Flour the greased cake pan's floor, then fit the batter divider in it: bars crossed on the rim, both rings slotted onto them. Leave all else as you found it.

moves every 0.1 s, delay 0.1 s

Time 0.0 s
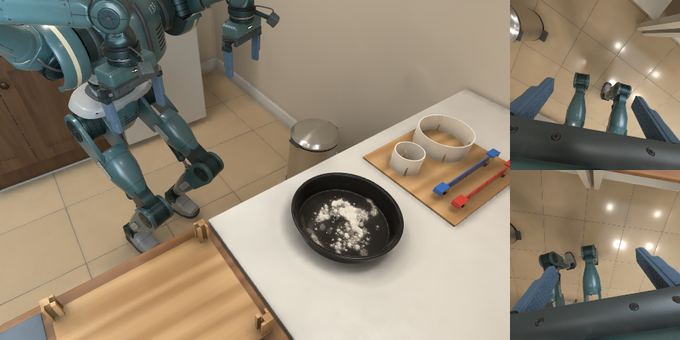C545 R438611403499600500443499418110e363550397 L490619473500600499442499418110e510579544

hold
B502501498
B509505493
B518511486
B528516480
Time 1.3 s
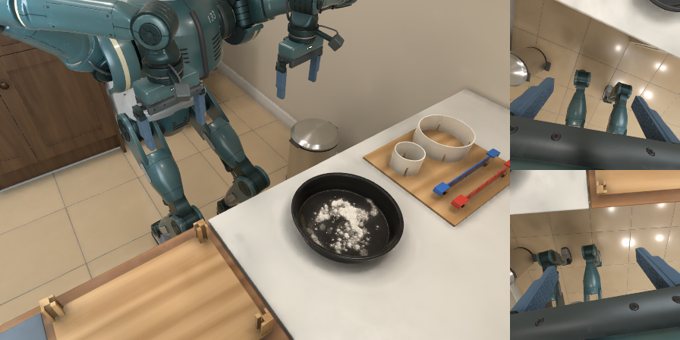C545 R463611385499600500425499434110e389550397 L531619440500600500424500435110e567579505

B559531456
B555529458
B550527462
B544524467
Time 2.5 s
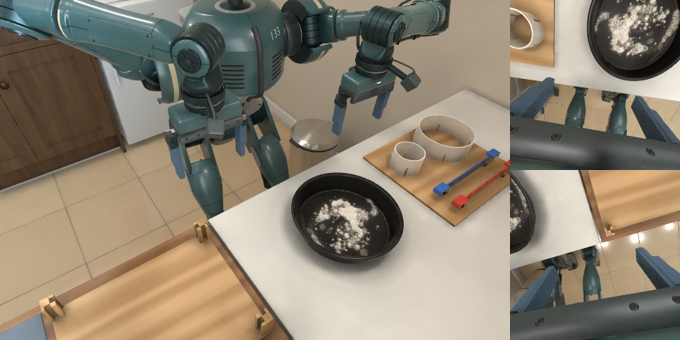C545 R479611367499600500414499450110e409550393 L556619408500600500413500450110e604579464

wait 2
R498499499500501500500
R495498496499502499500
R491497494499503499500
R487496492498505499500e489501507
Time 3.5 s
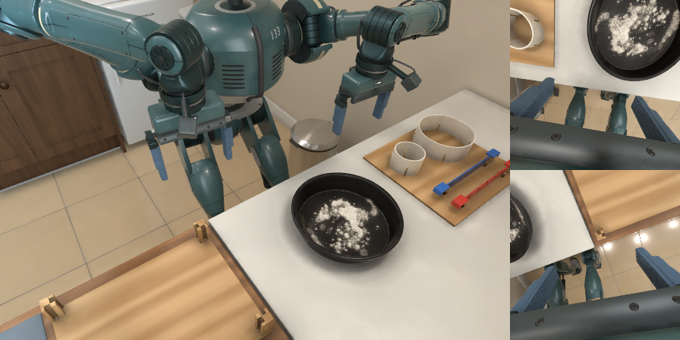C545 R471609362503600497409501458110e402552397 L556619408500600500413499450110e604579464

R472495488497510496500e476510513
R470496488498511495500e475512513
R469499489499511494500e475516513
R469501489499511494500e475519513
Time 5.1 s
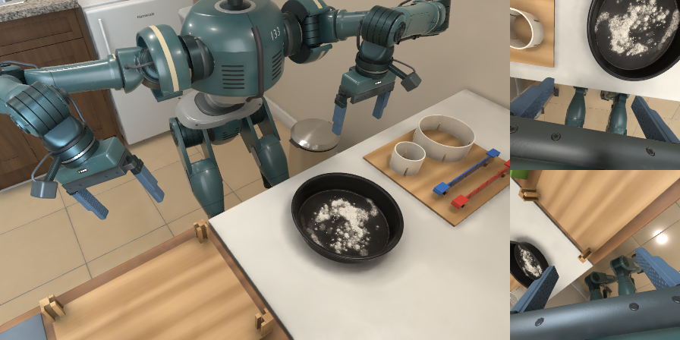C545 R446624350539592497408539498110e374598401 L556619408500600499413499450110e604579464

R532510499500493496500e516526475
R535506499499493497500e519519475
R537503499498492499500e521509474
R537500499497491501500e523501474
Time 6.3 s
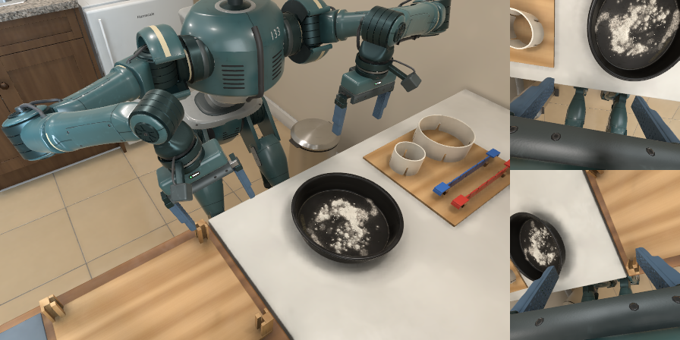C545 R485624350535594498412532464110e400599376 L556619408500600500413500450110e604579464

R516491500492496506500e518479493
R513491500493497505500e515482495
R511491499493497505500e514484496
R509492499494498504500e511484498
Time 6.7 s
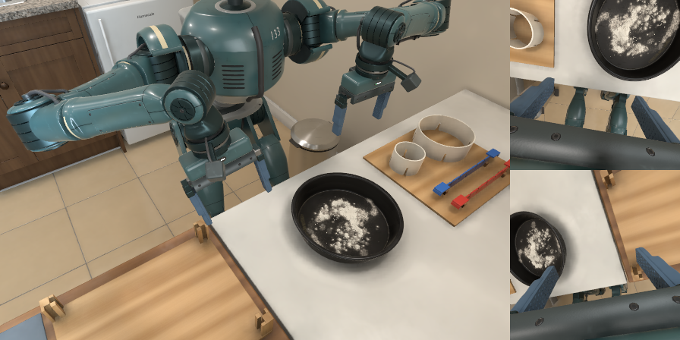C545 R492620350527596488413519455110e409589372 L556619408500600500413500450110e604579464

R507494499495498504500e509486499
R505495499495499503500e506489500
R503496499496499502500e505492500
R502496500497499502500e504494500
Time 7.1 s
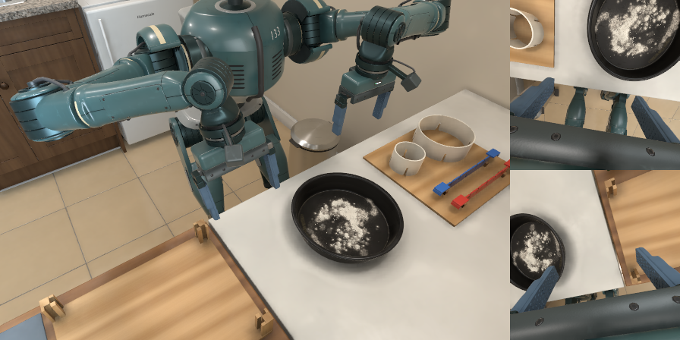C545 R495618350522596482413511451110e412585372 L556619408500600500413500450110e604579464

R501498500e503496500
hold
hold
R501501500500500500460 L501501499499500500460
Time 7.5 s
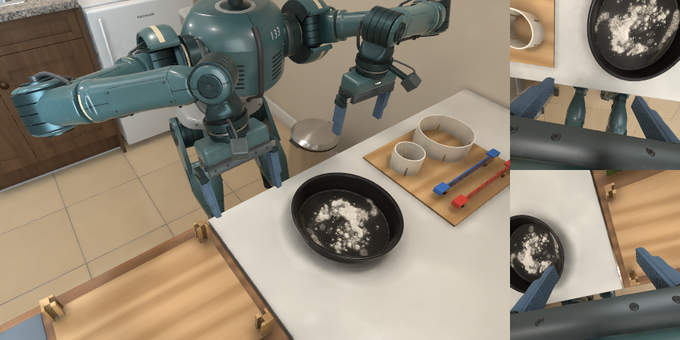C545 R496617350520596480414508450110e413583372 L556619408500600500413500450110e604579464

R507507502499500499460 L505507495497500499460
R515515505498500498460 L510515489493499498460
R525525507497501496460 L516524482489499497460
R533531509495501495460 L520530478485499495460
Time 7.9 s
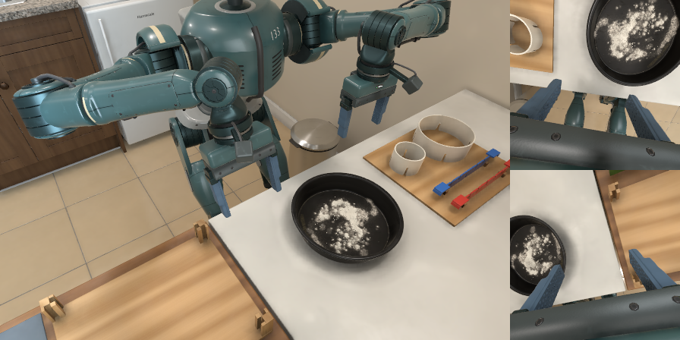C545 R498620350522595478414509450088e414584371 L558622406501600495413498450087e605581465

R535534510495500495461 L523532475484499495462
R536535511495500495500 L523533475483498495500
R536535511494501495500 L524533475483498495500
R534534510494501495500 L523531476484499495500
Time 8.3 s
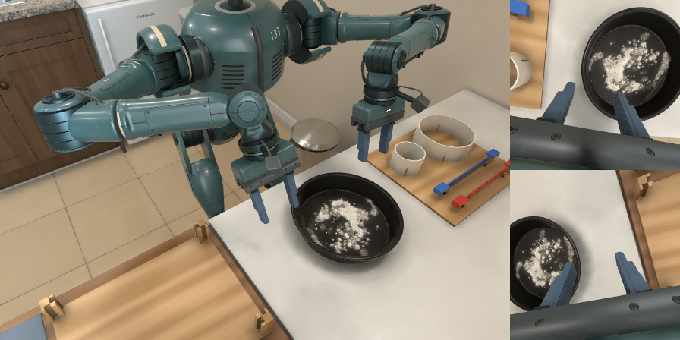C545 R513633354528592472414511450052e423588368 L567635396508596473414493449051e609589470

R528527508496500496500 L519525480487499496500
R520520506497500497500 L512518486490499497500
R511510503 L506509493
L503503498498500499500
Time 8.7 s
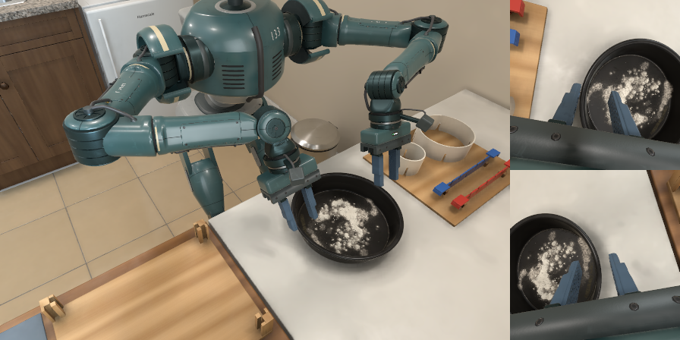C545 R524645358533588465414512450040e433593365 L575645388514589456414488450040e611596473

hold
hold
hold
hold
R501510499e501501500 L500510500e500501499
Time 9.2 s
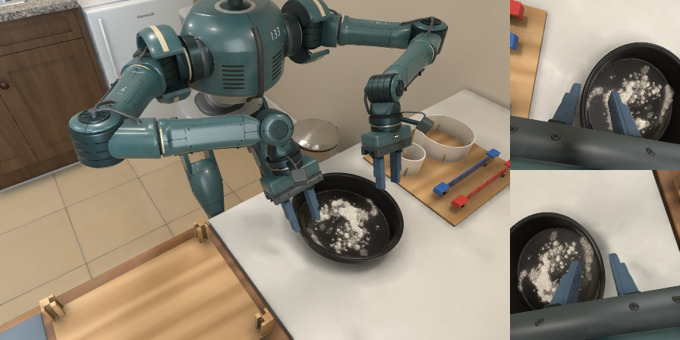C545 R525646358533588465414512450040e434593365 L575646387514588454414488450040e612596473

R503521499 L500521500e500506499
R504530498 L500530500e501511500
R503531499 L500530500
R502524499 L500524500
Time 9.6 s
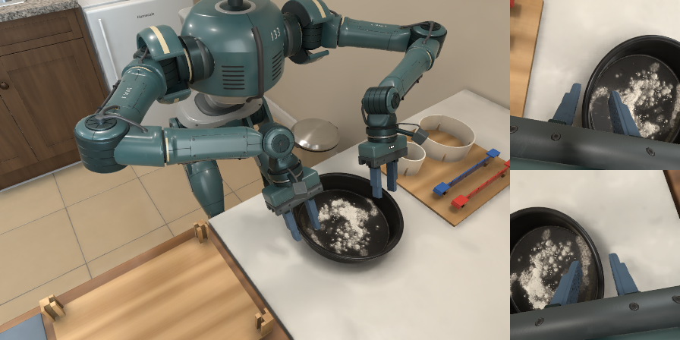C545 R527657358533588465414512450040e435598365 L575657387514588454414488450040e612600473

R501516500 L501515500
R500507500 L500507500
L500502500
hold
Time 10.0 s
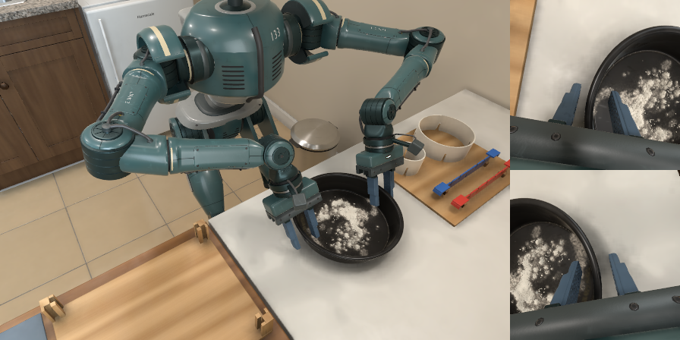C545 R527661358533588465414512450040e436600365 L575661387514588454414488450040e612602473

R500500500500500500460 L500500500500500500460
hold
hold
hold
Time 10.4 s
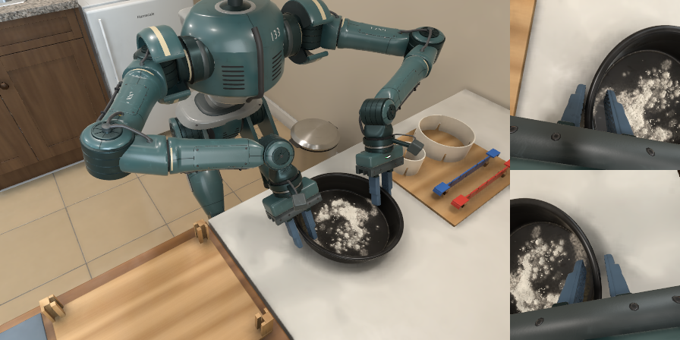C545 R527661358533588465414512450023e436600365 L575661387514588454414488450023e612602473

hold
hold
hold
hold
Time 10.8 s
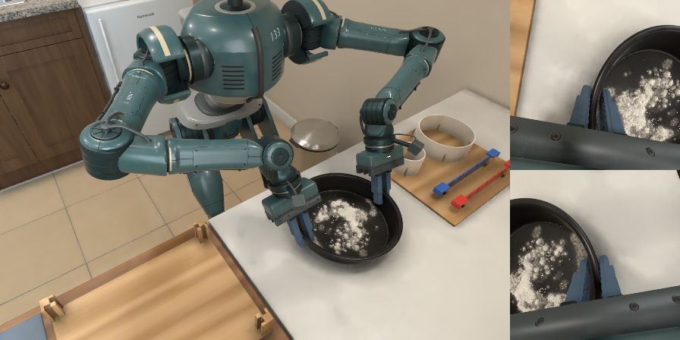C545 R527661357533588465414513450015e435600365 L576661387513587453414487451014e612602473

hold
R500493501 L500493500500498499500
R500485500499501499500 L501484499500498498500
R500471500496502496500 L502467497497499495500
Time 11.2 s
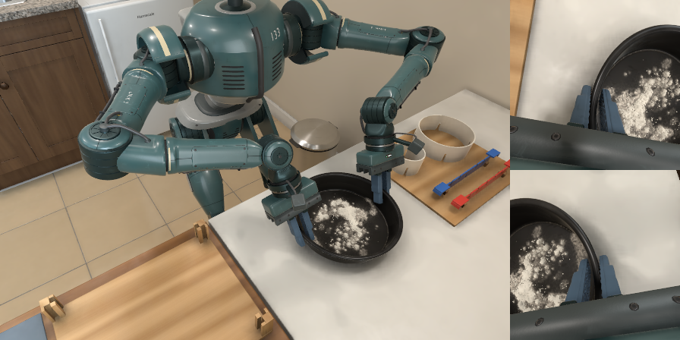C545 R527659357534587465415514450015e434599365 L575658387513587453413487452014e612601474

R500459500492503493500 L504452496493500491500
R500448501488505489500 L505439494489502487500
R500442501485507487500 L506430492485504484500
R499439502483508486500 L505427492483505484500
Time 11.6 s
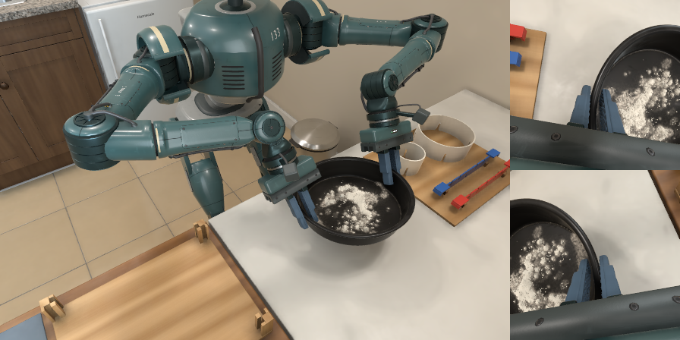C545 R527642357543577454415519452015e431595365 L577639385521579442410492457014e612595475

R498438503482509486500e499478503 L504425492483505484500e499473509
R498438504482510486500e504476503 L504425492482506484500
R497438505482510487500 L503425493481507485500
R496437507482511488500 L502426494481508486500
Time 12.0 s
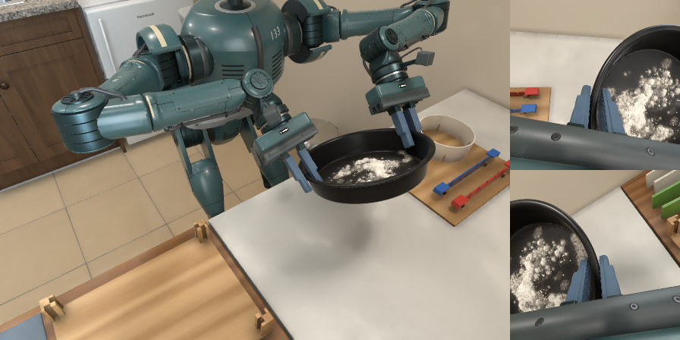C545 R526616359551552431414526456015e429587367 L578608382528556422405503468014e612585480

R495437508482512488500 L501425494481508487500
R494438508482513489500 L500427494481509488500
R494441509483513491500e521464512 L500432495481508490500e500491512
R494452508486511493500e516461516 L500446497484506493500
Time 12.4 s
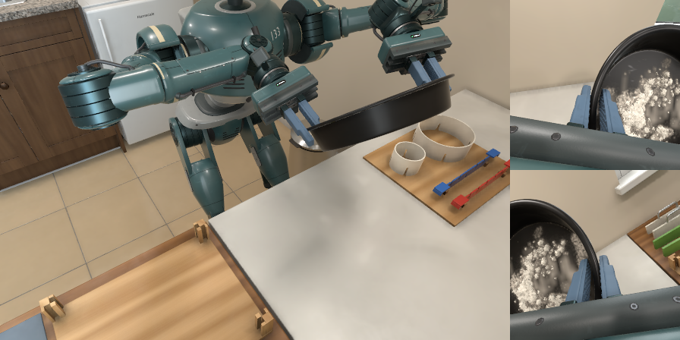C545 R524586363544519412412531463015e437573370 L577575379520525405402514483014e612580488

R495467506490508496500e510466516 L500462499489504495500
R497485502496505498500e505479511 L501481499
R499499498501502500500e500490506 L502497500500497500500
R500511496507498503500 L502511503506493502500
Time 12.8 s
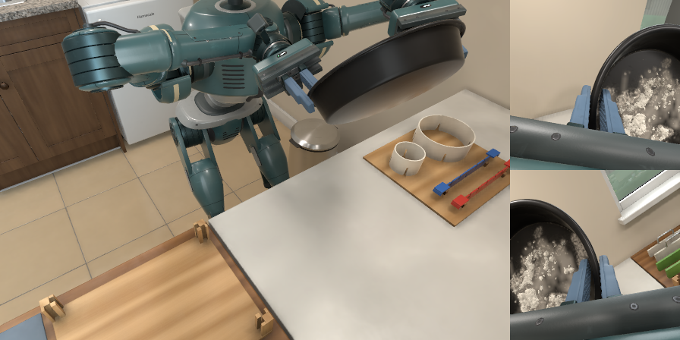C545 R524577364540509409412531465014e439563375 L577565379515516402402517488014e612578490

R501520494512494505500 L501520505511489505500
R502529492518491508500 L500530508517486507500
R503536492522488510500 L499537510521484509500
R502538495524488512500 L498540512523484511500
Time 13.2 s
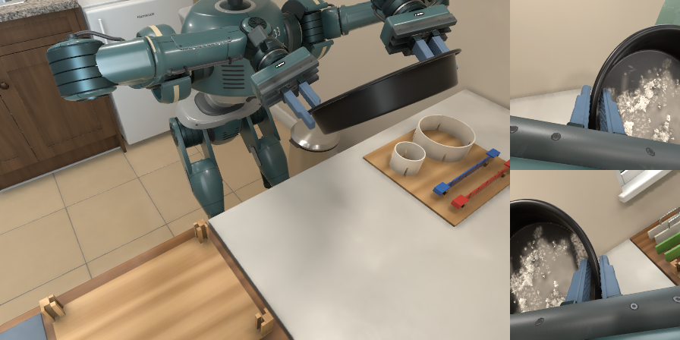C545 R525586362549529418414531460015e433567373 L577574381526535410404513477014e611576486

R500537497524488513500 L496539512523485512500
R499537500524489515500 L496540513523486513500
R498536502524491516500 L495540513523488514500
R496534505524492517500 L494539513523489515500
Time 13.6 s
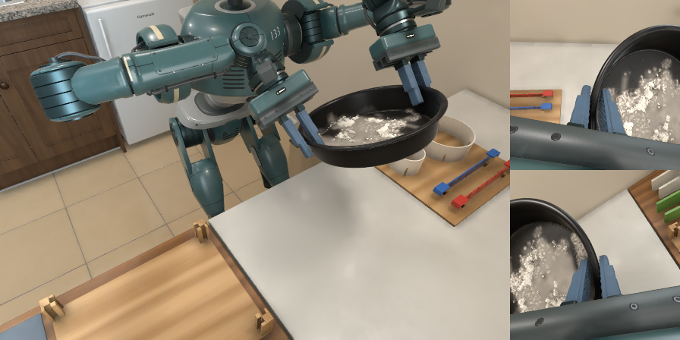C545 R525601361554563444416531454015e424575371 L575591386532568434407507463014e607572478

R494532508523494518500 L493538514524490516500e495502484
R492531511523495518500 L492537514524492516500e496505485
R491530513523497519500 L492536514524494516500e497509485
R489528515523499520500 L491536514524496516500
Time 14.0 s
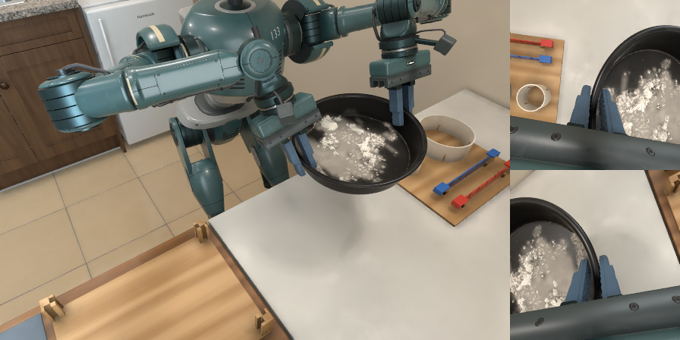C545 R522615365540589476414526456015e427578369 L572607392517592465411499454014e606574472

R488526518523500520500 L491535515524498516500
R486524521523501519500e518507496 L491532515524500515500
R485523523523503518500e516507497 L490531515525502515500
R485521525522504517500e514509497 L491528514524504514500
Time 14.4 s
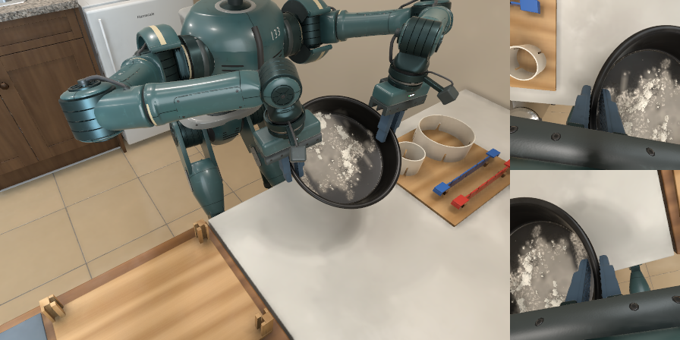C545 R516627374513598514408517465015e435583367 L568623399490599503412493452014e605583464

R487517524520505516500e511511497 L493524513522505512500
R490512519516504513500e508510497 L495517510517504508500e492507484
R493508513511503509500e505507498 L496511506512503505500e493498490
R496504507505501505500e502503499 L498504503e495495494
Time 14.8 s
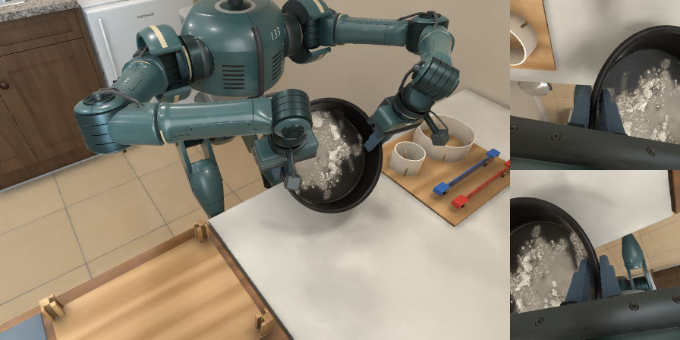C545 R513632381499593536404509473015e438586366 L566631403477593527411491455014e604588459

Re501501500 Le498497497
L500499500
hold
L500500500501500499500
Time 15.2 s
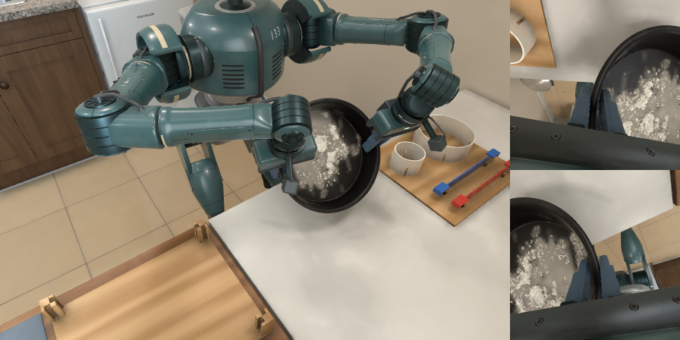C545 R512633383498592538404509475015e438587366 L565632404476592530411491456014e603587458

hold
hold
L500499500
hold
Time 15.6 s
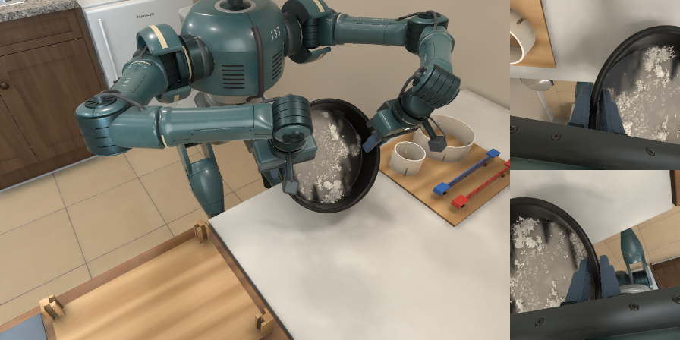C545 R512633383498592538404508474015e439587366 L565632404476592530411491456014e603587458

hold
hold
hold
hold
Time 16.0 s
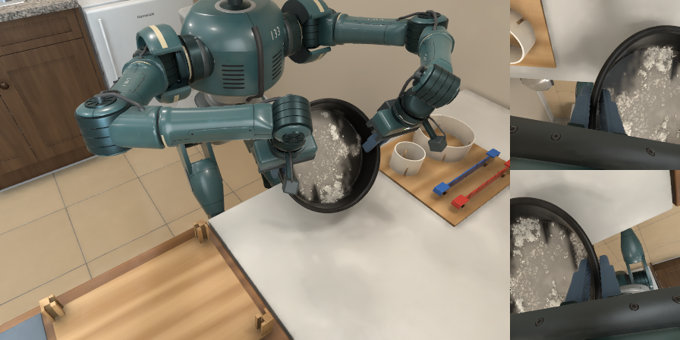C545 R512633383498592538404509474015e438587366 L565632404476592530411491456014e603587458

hold
hold
hold
hold
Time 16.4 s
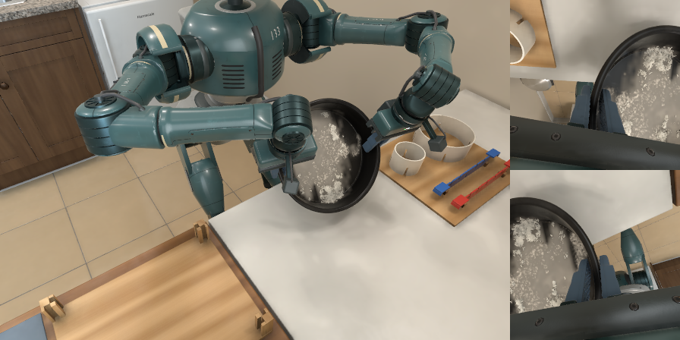C545 R512633383498592538404509474015e438587366 L565632404476592530411491456014e603587458

R499497496498496505500 L497503502499497501500
R499493491496492508500 L493507504497492505500
R502486484492485512500 L488511507494486509500
R504480478489480515500e541469512 L483514507490481513500
